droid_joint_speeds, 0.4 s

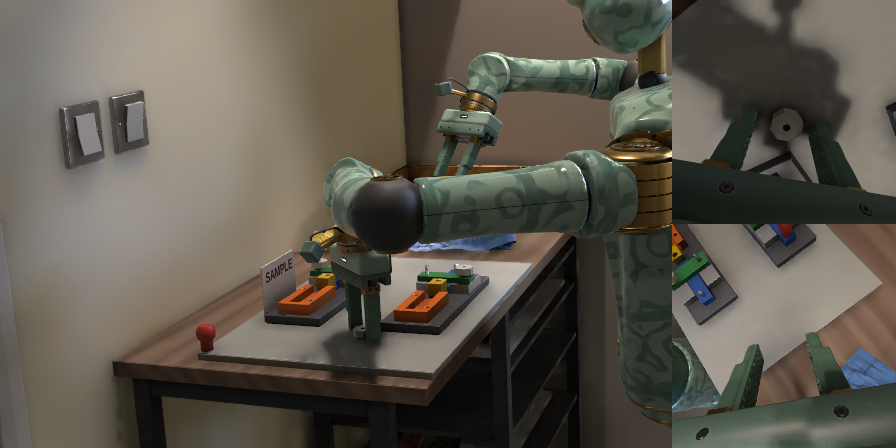R joints 129 74 -106 107 -84 79 -59, 514 -298 1019, 25 52 -82, 91 -42 1, 42. L joints 103 40 -95 105 -123 104 79, 504 172 879, -1 0 -100, 73 -68 0, 51. Torso joints 231. Base. Camera -116 1630 1394, 40 -89 -22, -92 -40 -7

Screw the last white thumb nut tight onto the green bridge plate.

[0.00, 0.00, 0.00, 0.00, 0.00, 0.00, 0.00, 0.62, -0.01, 0.00, 0.00, -0.01, -0.01, -0.01, 0.00, 0.53, 0.000, 0.000, 0.000, 0.000]
